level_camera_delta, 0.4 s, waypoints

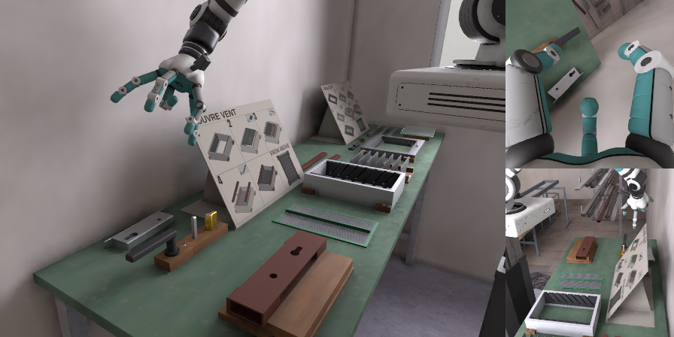R -192 141 720, -37 78 -50, -88 -13 45, 112, tips 0 -73 147, 70 -23 147, 58 79 143, 12 -17 93, -92 -30 143. Base. Camera 423, 0 32 95, 100 -1 0

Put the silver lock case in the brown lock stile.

R444570474524470509501t500500500i501500500m500500500r500500500l500500500 B500500500
